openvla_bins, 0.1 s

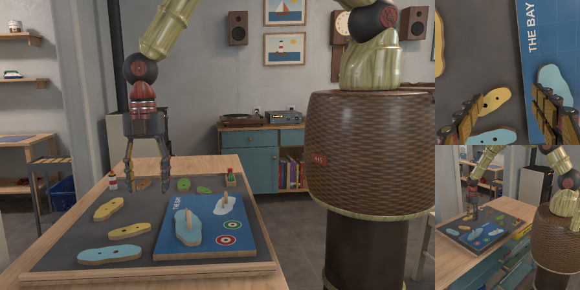R -172 98 767, 3 99 13, 100 -3 -6, 70. Base. Camera 368, -3 -98 -21

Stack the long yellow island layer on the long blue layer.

110 126 140 130 132 129 136 128 128 128
